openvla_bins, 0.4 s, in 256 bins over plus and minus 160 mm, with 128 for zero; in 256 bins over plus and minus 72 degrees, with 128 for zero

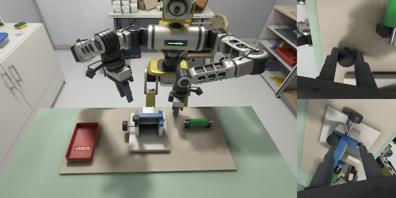R -84 -11 633, 21 79 57, -59 -36 72, 44. L 134 63 823, -2 71 70, -19 69 -70, 28. Camera 1498, 2 -71 -71

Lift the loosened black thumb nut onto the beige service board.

146 155 125 145 171 178 103 128 128 128 128 128 128 0
